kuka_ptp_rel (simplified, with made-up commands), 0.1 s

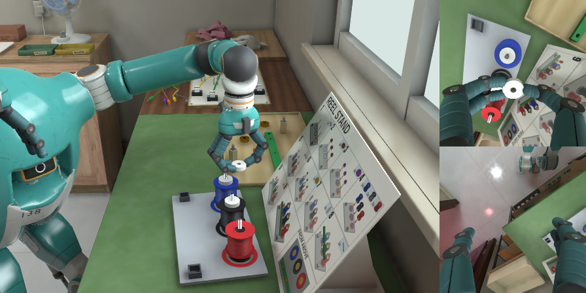R joints 163 85 -83 111 132 -111 -23, 379 -222 280, 0 0 -100, 0 100 0, 126, tips 0 -75 146, 12 74 147, -12 74 147. L joints 128 66 -71 87 -77 102 107, 571 193 130, -1 0 -100, 57 82 0, 24, tips 0 23 130, 12 -17 130, -12 -18 131. Torso joints 292. Base. Camera 1009 -551 628, -49 74 -46, 84 54 -2

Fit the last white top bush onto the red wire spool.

L: PTP_REL {A1 0.75, A2 -4.14, A3 -0.14, A4 -4.64, A5 -0.91, A6 0.09, A7 -2.85}
L: GRIP(8.8)
